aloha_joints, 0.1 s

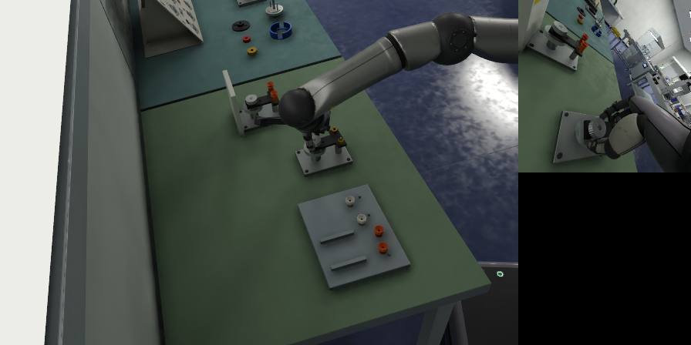R joints 109 -4 31 41 124 98 -47, 594 -118 72, 0 0 -100, -29 -96 0, 22, tips 9 15 104, 15 63 106, 5 37 55, -8 35 48. Torso joints 670. Base. Camera 517 628 817, 19 -65 -74, -98 -12 -15
[1.903, -0.070, 0.533, 0.709, 2.164, 1.713, -0.822, 0.27, 0.009, 0.015, 0.104, 0.015, 0.063, 0.106, 0.005, 0.037, 0.055, -0.008, 0.035, 0.048, 0.670, 0.000, 0.000, 0.000]

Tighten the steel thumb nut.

[1.902, -0.070, 0.533, 0.708, 2.164, 1.713, -0.822, 0.31, 0.012, 0.014, 0.104, 0.013, 0.064, 0.106, 0.005, 0.037, 0.060, -0.008, 0.034, 0.052, 0.670, 0.000, 0.000, 0.000]
